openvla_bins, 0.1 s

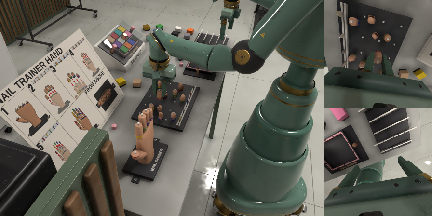R 306 -365 1294, -1 75 67, 49 -58 65, 110. L -9 -58 1015, 0 74 67, -94 -23 25, 21. Base. Camera 693, 1 -75 -67

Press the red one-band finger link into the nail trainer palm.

128 128 128 128 128 128 255 127 123 116 128 128 128 1 128 128 128
